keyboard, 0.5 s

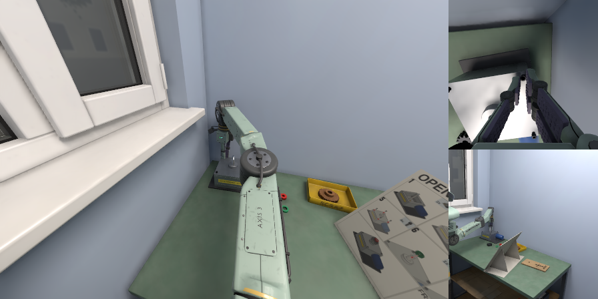R -1 436 674, -2 100 2, 38 -1 93, 8. Base. Camera 537, 0 51 86, 100 0 0

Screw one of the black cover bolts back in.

> a3 s3 k1 e35 j1 z8
